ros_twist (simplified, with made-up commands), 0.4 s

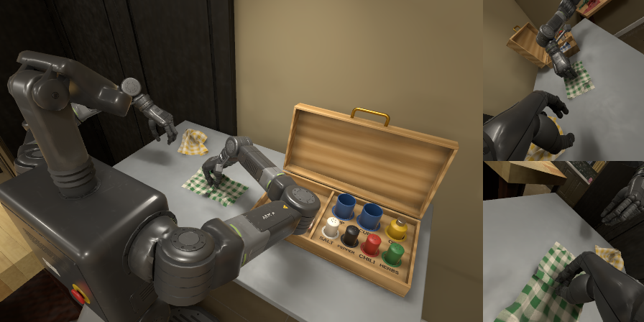R 452 64 17, 0 0 -100, -8 100 0, 0, tips 14 36 126, 24 51 126, 6 51 126, -10 41 57, -21 40 52. L 463 308 127, 0 0 -100, -26 97 0, 37, tips 15 -21 125, 24 -72 126, 6 -73 125, -10 -41 66, -21 -39 60. Base. Camera -138 -441 724, 66 43 -62, 53 -85 -1

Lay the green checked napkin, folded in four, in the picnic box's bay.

right_twist: {linear: {x: 0.000, y: 0.001, z: 0.033}, angular: {x: 0.00, y: 0.00, z: 0.00}}
right_gripper: {position: 0.000}
right_thumb: {thumb_x: 0.000, thumb_y: 0.000, thumb_z: 0.000}
right_index: {index_x: 0.000, index_y: 0.000, index_z: 0.000}
right_middle: {middle_x: 0.000, middle_y: 0.000, middle_z: 0.000}
right_ring: {ring_x: -0.002, ring_y: 0.004, ring_z: -0.005}
right_little: {little_x: -0.001, little_y: 0.003, little_z: -0.003}
left_twist: {linear: {x: 0.000, y: 0.000, z: 0.000}, angular: {x: 0.00, y: 0.00, z: 0.00}}
left_gripper: {position: 0.036}
left_thumb: {thumb_x: 0.000, thumb_y: 0.000, thumb_z: 0.000}
left_index: {index_x: 0.000, index_y: 0.000, index_z: 0.000}
left_middle: {middle_x: 0.000, middle_y: 0.000, middle_z: 0.000}
left_ring: {ring_x: 0.000, ring_y: 0.000, ring_z: 0.000}
left_little: {little_x: 0.000, little_y: 0.000, little_z: 0.000}
cmd_vel: {linear: {x: 0.000, y: 0.000}, angular: {z: 0.000}}
